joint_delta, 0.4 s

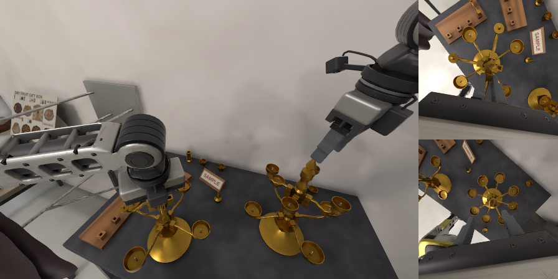R joints 135 78 -103 126 110 -99 29, 333 -299 369, 19 7 -98, 34 -94 0, 59. L joints 87 24 -84 118 75 -100 105, 387 52 232, 27 6 -96, 23 -97 0, 13. Torso joints 465. Base. Head -11 33. Camera 128 -17 558, 82 -16 -54, -19 -98 0

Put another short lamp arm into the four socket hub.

R499499500499500501500500 L493498484516465504522487 B500500500
